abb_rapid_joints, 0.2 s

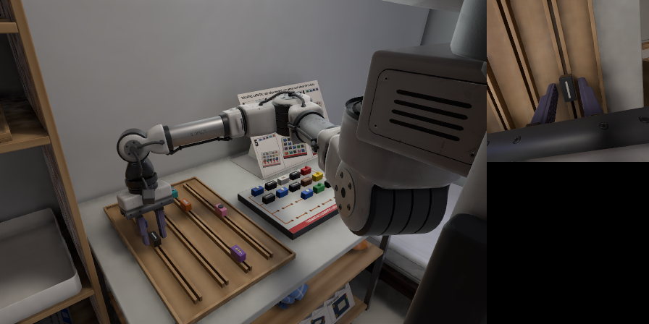R joints 33 88 -98 104 -83 87 -111, 665 158 37, -20 0 -98, -2 100 0, 32. Torso joints 599. Base. Camera 96 345 522, 70 -56 -45, -61 -79 2
MoveAbsJ [33.2,88.3,-97.9,103.9,-82.8,86.5,-111.1], vmax, fine, tool0;
g_MoveTo 31.8;
Set_torso [599.2];
Set_base [0.0,0.0,0.0];

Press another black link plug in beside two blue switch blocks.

g_MoveTo 1.9;
Set_base [-0.2,-0.2,0.0];
